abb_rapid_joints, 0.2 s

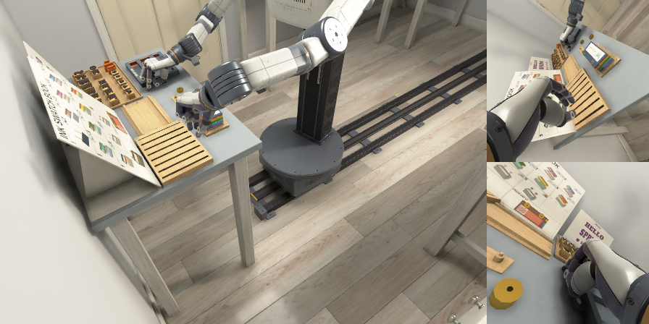R joints 15 41 -33 111 -21 -57 68, 611 -280 811, 57 -13 -81, 79 -19 59, 0, tips 21 45 80, 17 48 125, 6 43 75, -10 40 66, -22 38 60. L joints 79 15 -38 28 86 -91 -102, 731 168 938, 27 -17 -95, 23 97 -11, 13, tips 15 -33 125, 24 -60 125, 7 -61 126, -10 -40 66, -21 -39 60. Torso joints 625. Base. Camera 1077 716 1467, -46 -51 -72, -69 72 -6
T_ROB_R: MoveAbsJ [15.4,40.6,-33.0,110.8,-20.8,-57.2,68.1], vmax, fine, tool0;
T_ROB_R: g_MoveTo 0.0;
T_ROB_R: Set_thumb [21.4,44.6,80.2];
T_ROB_R: Set_index [17.2,48.0,124.6];
T_ROB_R: Set_middle [5.7,43.1,74.8];
T_ROB_R: Set_ring [-10.3,39.8,65.8];
T_ROB_R: Set_little [-22.4,38.5,59.7];
T_ROB_L: MoveAbsJ [78.5,15.0,-37.9,27.7,86.2,-90.5,-101.6], vmax, fine, tool0;
T_ROB_L: g_MoveTo 13.2;
T_ROB_L: Set_thumb [14.7,-32.7,124.7];
T_ROB_L: Set_index [24.1,-60.5,125.1];
T_ROB_L: Set_middle [6.5,-61.2,125.6];
T_ROB_L: Set_ring [-9.7,-39.8,66.2];
T_ROB_L: Set_little [-21.2,-38.7,59.9];
Set_torso [625.3];
Set_base [0.0,0.0,0.0];

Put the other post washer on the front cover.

T_ROB_R: MoveAbsJ [14.9,39.7,-33.5,111.7,-21.9,-58.5,67.9], vmax, fine, tool0;
T_ROB_R: Set_thumb [20.6,44.7,80.3];
T_ROB_R: Set_index [16.9,47.6,124.8];
T_ROB_R: Set_little [-22.4,38.5,59.6];
T_ROB_L: MoveAbsJ [78.6,15.0,-37.9,27.5,86.2,-90.5,-101.7], vmax, fine, tool0;
T_ROB_L: g_MoveTo 13.6;
T_ROB_L: Set_thumb [14.7,-32.5,124.7];
T_ROB_L: Set_ring [-9.7,-39.8,66.3];
T_ROB_L: Set_little [-21.0,-38.7,59.9];
Set_base [-0.1,0.0,0.0];
